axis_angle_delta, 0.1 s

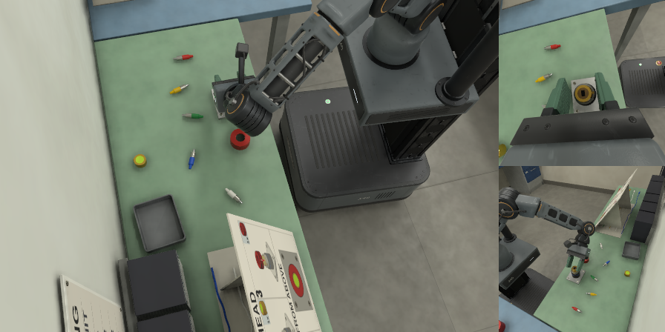R 528 131 88, 8 -79 -60, -100 -9 -1, 42. Camera 628 717 1009, -11 -37 -92, -99 16 5

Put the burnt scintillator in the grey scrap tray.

position: 0.0 0.0 0.0; rotation: 0.55 0.62 0.56 0.1; gripper: 1.7
